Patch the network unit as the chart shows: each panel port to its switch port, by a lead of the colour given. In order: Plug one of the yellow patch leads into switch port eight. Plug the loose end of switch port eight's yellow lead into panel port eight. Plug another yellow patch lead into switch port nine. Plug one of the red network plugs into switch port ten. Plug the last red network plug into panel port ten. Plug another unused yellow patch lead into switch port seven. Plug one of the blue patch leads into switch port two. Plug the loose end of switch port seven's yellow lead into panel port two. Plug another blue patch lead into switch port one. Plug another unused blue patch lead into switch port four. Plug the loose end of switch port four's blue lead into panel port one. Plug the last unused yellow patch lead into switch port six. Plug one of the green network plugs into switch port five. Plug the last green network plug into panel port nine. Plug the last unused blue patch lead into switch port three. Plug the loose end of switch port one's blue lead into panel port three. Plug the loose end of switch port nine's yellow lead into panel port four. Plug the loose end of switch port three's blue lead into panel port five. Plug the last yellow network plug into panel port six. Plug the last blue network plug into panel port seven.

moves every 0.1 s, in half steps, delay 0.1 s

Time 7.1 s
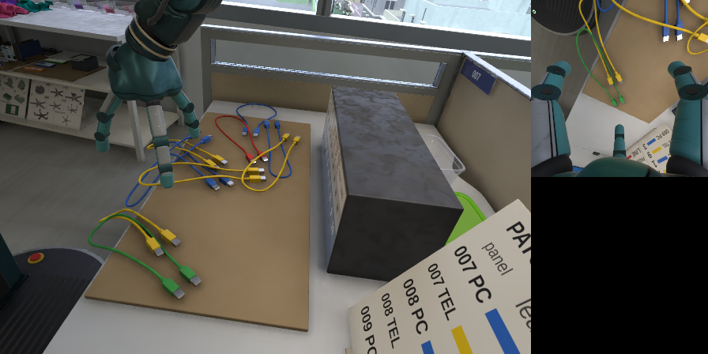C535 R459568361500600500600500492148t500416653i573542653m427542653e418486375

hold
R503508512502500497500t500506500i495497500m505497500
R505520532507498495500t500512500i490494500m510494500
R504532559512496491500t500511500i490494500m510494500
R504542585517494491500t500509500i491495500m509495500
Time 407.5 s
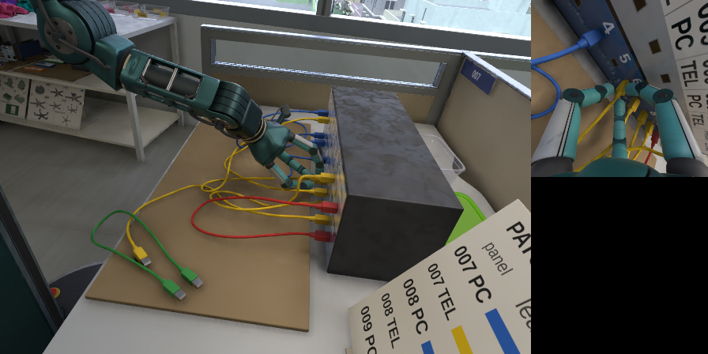C535 R528598393581558490519459411021t500481652i516509652m484509652e424533391

R492498501t500498500i502501500m496502501
R483490502
R478478503
R472460503
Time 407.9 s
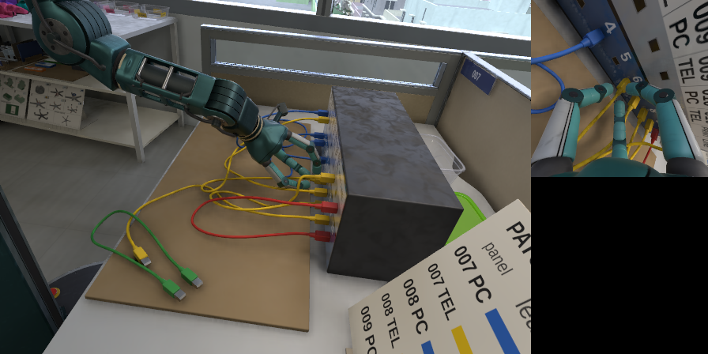C535 R526597393580559490519460411025t500480652i517510652m481511653e422534391

R470446502
R478450503m502499500
R488464503
R496482502
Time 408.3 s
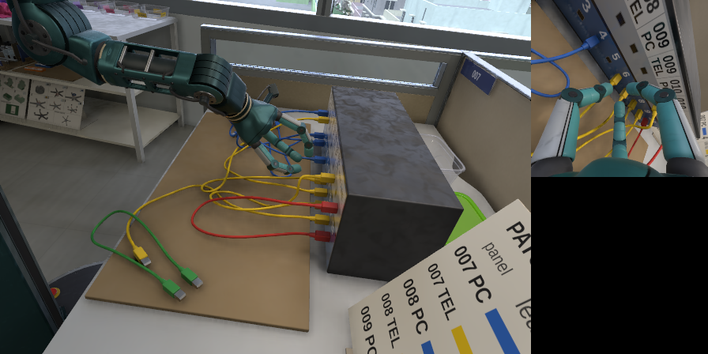C535 R521587393580559490519460410026t500480652i518510652m481511653e414535393

R500492500
hold
hold
hold
R487482497502502501500
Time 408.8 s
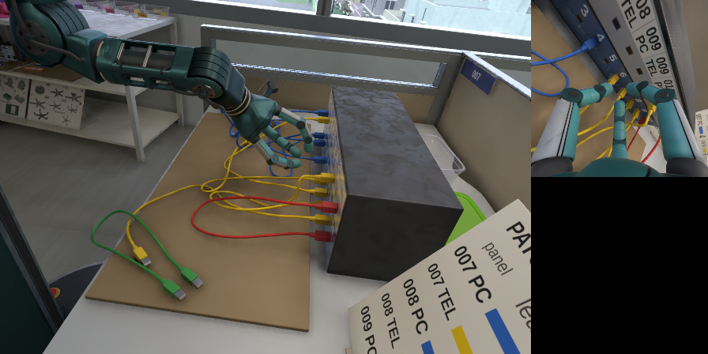C535 R520585393580559490519460410025t500480652i518510652m482510653e413535393

R471462492503504502500
R447450476503510502500
R433448460503516505500
R422460444503520505500
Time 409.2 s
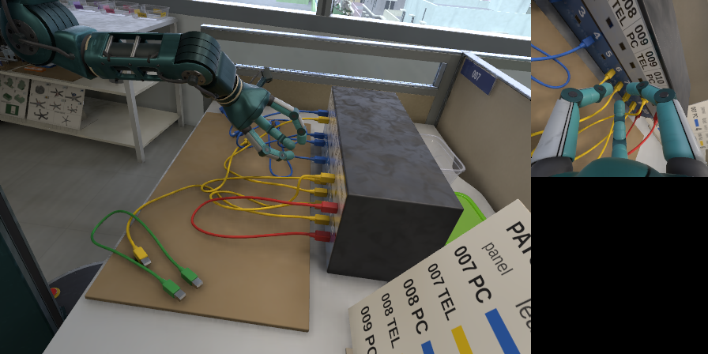C535 R514579391579560489516461409025t500480652i518510652m482510653e406536394

R422478434502522507500
R423498426504524508500
R425510423503526510500
R430524424503526510500
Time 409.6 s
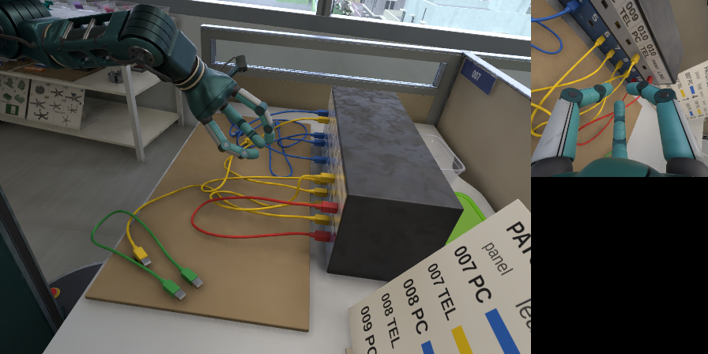C535 R498573377574564479504464407025t500480652i518510652m482510653e395535398

R433534424503526510500
R434542422503526512500
R435546424503526512500
R435548424504526511500
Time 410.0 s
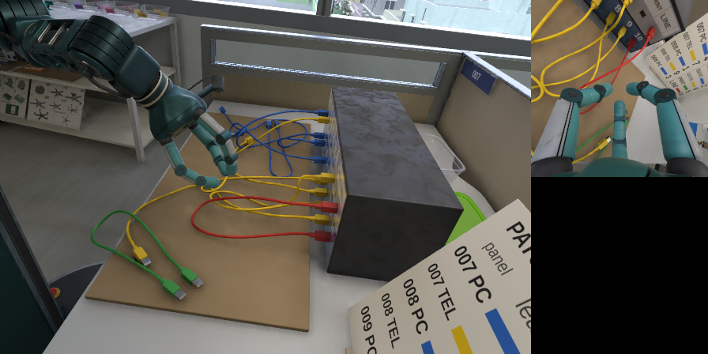C535 R483580360564570468489467406025t500480652i518510652m482510653e393534404

R437546428504526511500
R447538438503522510500
R460530453502516507500
R474518472501510506500
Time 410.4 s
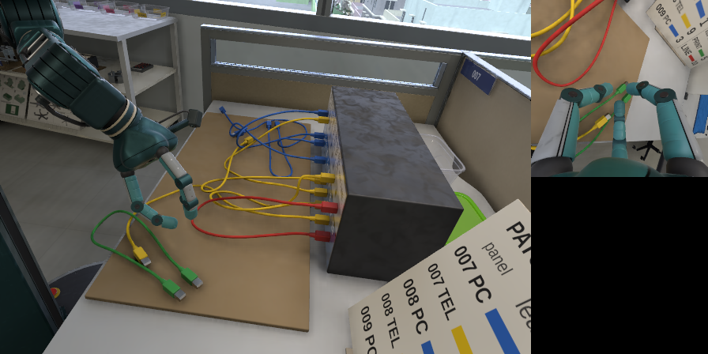C535 R470589345552575460476468408025t500480652i518510652m482510653e397534406

R486510486500506503500
R495504493
hold
R500500500
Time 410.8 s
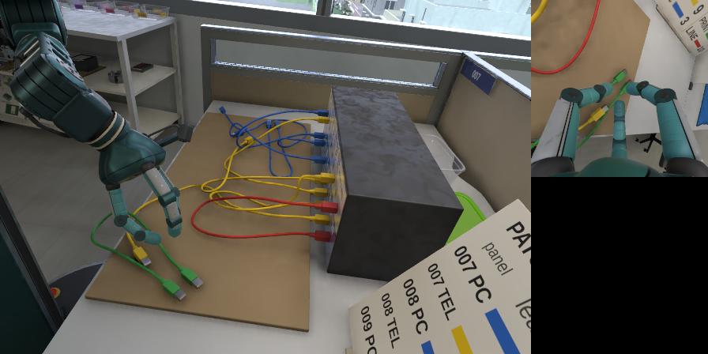C535 R466592341549577458472468409025t500480652i518510652m482510653e399535405

hold
hold
R509518489499498502500
R519534476
R524542473
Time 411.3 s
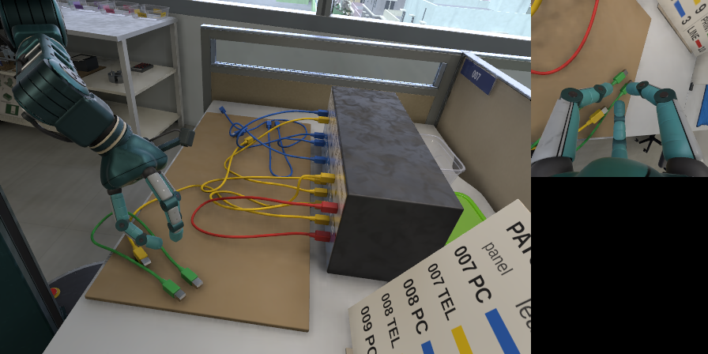C535 R467594339549577458473468409025t500480652i518510652m482510653e399535404

R522542479500498500500
R516538487
R509528492
R504514495
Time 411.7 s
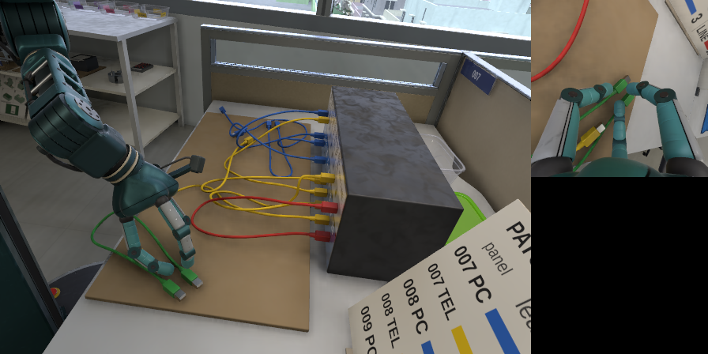C535 R471603335549577458474468409025t500480652i518510652m482510653e403535397

R505504494
R510502490
R516502487
R513504490
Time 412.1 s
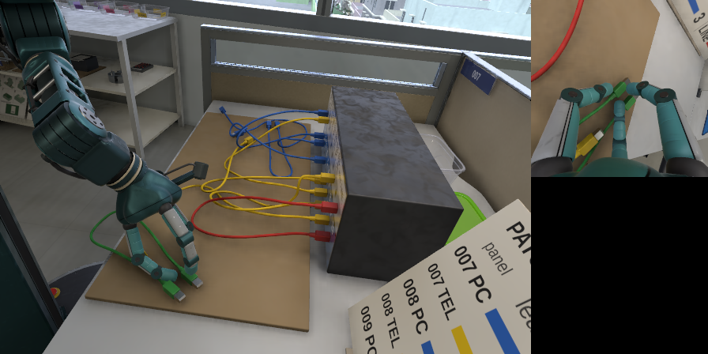C535 R473604334549576458474467409025t500480652i518510652m482510653e405536395

R507506495
R501508498
R501510498
Rt500501501i498499500m503498500
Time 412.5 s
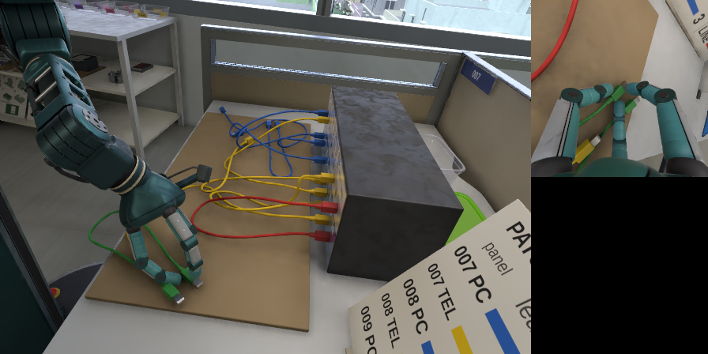C535 R474604333549576458474468409024t500480652i518510652m482510653e406535393

R501510498t500503501i496497500m505497500
Rt500503501
Rt500504501i495497500m505497500
Rt500499501i495497500m500500499
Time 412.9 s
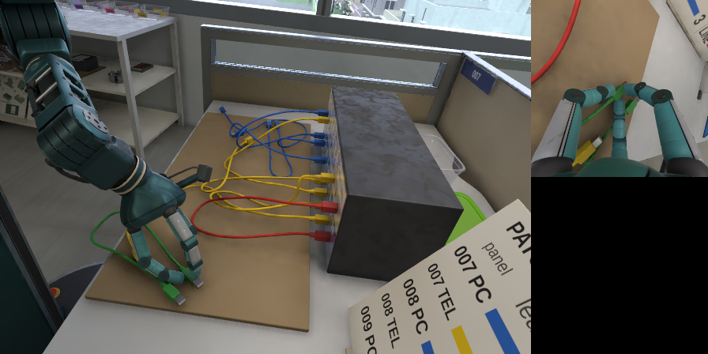C535 R475605333550576459474468409017t500484652i514508653m485508653e406536393

Rt500498500i495497500m500500499
Ri495497500
Ri495497500
Ri495497500
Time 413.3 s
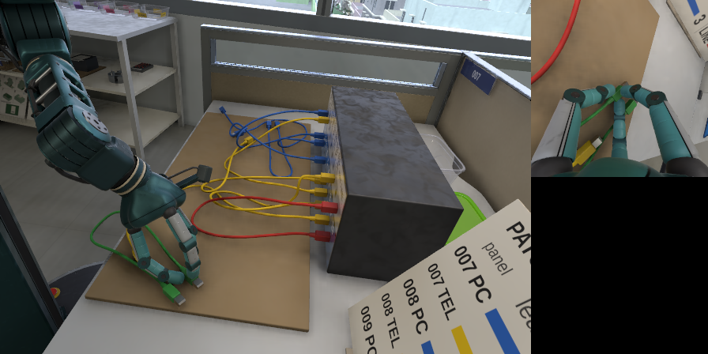C535 R475605333550576459474468409013t500483651i509505653m485508652e406536393

Rt500501500i496498498m503498499
Rt500504499i492495495m507496497
hold
R498510499t500504498
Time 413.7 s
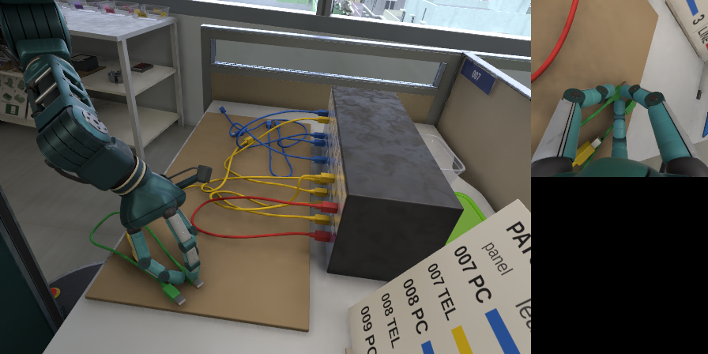C535 R475605333550576458473468409011t500483652i508505653m487508652e406536393

hold
R497512500
hold
hold
R502506504
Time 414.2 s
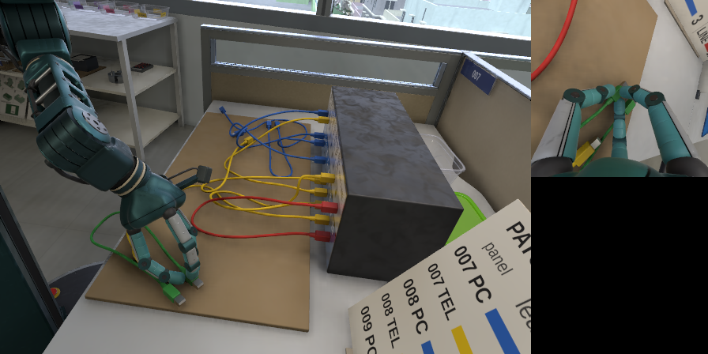C535 R475605332550576458473467409010t500484651i508505653m487508652e406536393

R505502509
R509502512
R507502511t500503499i495497497m505497498
Rt500501499i499500499m502499499
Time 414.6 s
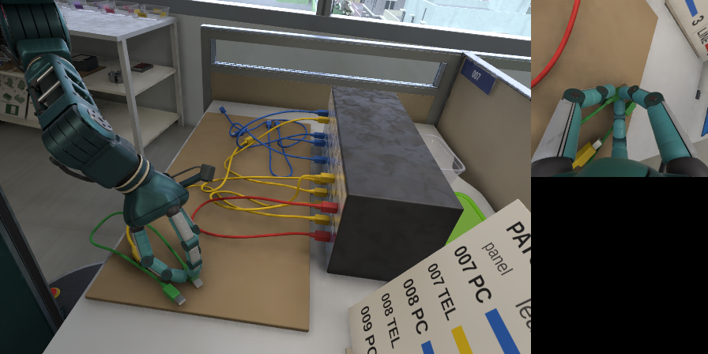C535 R476604333549576458473467409009t500484651i506504652m487508652e406536393

R502504507t500499500i502501501m500500499
Rt500499500i503502501m499500500
Rt500498500i503502501m499501500
Rt500497500i503502500m498501500
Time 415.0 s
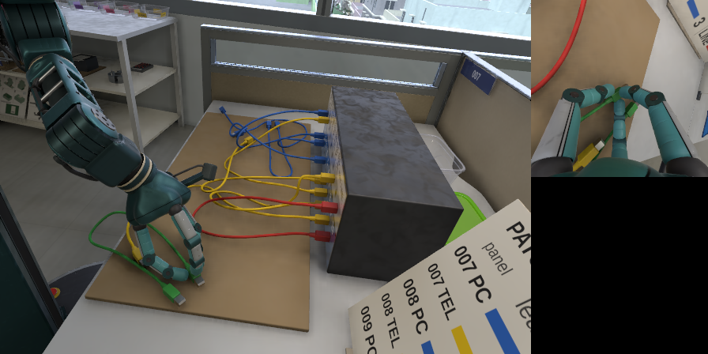C535 R476605334549576458473467409013t500483651i508505652m485509652e406536393

hold
Rt500496501
hold
hold
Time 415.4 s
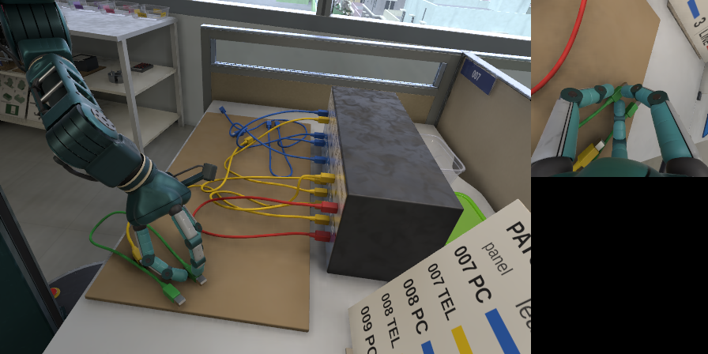C535 R476605334549576458473468409017t500481651i510506652m484509652e406536393

Rt500496501
R499506502
R499510502t500498502i498499500m501499500
Rt500500502i496498500m503498501
Rt500501502
Rt500502501i496498500m503498500
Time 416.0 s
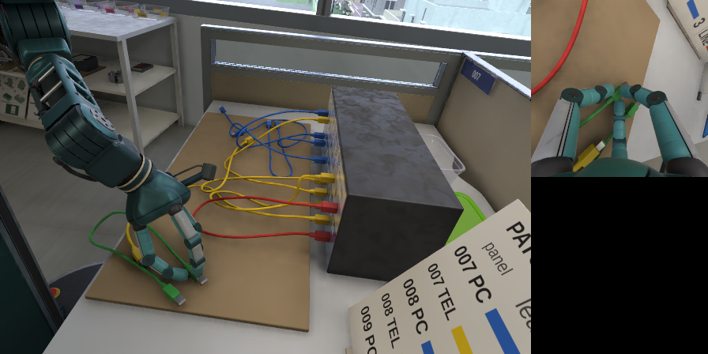C535 R476605335550576458473468409013t500482651i508505652m485509652e406535393

Rt500503501i501500500m499500500
Rt500501500i496498498m504498498
Rt500503498i492496495m508496496
Rt500503498i491495495m509495496
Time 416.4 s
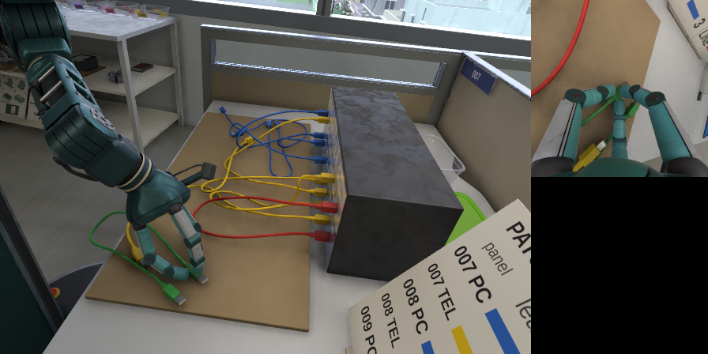C535 R476605335550576459473468409012t500484652i508505653m486508652e406536394

R498510499i492496496m507496497
R498512499
hold
hold
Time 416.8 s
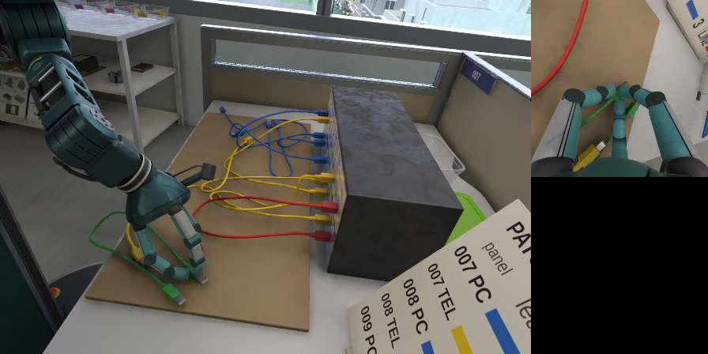C535 R476605335550576458473467409011t500484651i508505652m487508652e406536394

R498506499t500502499
R498502499t500501500i497498498m504498498
R498500499t500498500i504502499m499500499
Rt500498501i508504500m498501500
R500500500507500508500t500497501i510506501m496502500
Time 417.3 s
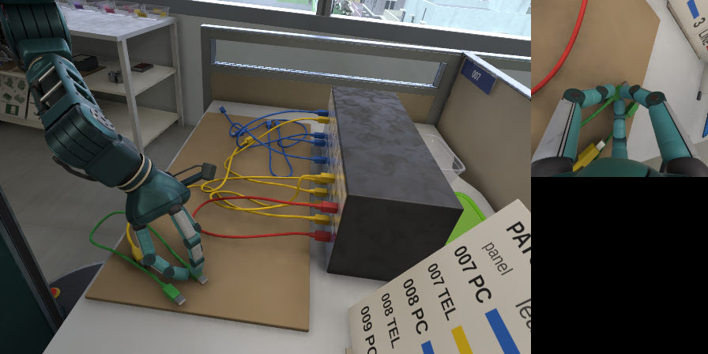C535 R476605335549576458473468409011t500483651i508504651m486508652e406536394

R501502498510500513500t500497501i507504501
R501504498508500509500t500496502
R501508498m499501501
Rt500495502
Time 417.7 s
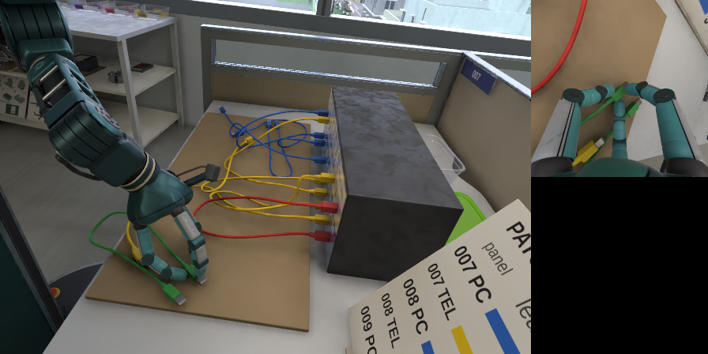C535 R476605334545581462475471408021t500483651i517510652m484510652e408535391

R500508500t500499502i498499500m501500501
Rt500503501i496498500m503498501
hold
Rt500504500i496498500m504498500
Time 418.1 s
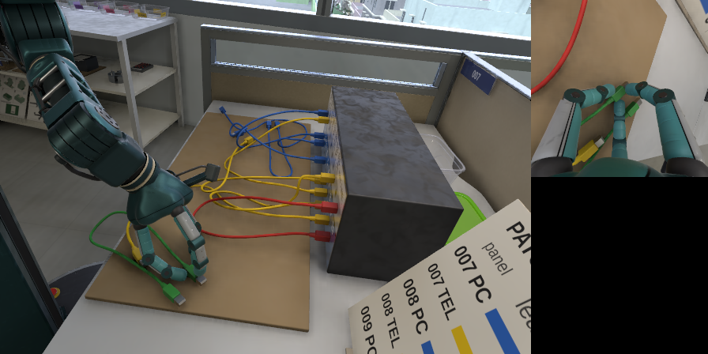C535 R476605335545581463475471408019t500484652i516509652m484509652e408535391

R501510498t500499500i496498500m500500499
Ri496498500
Rt500499500i496498500
Ri496497500
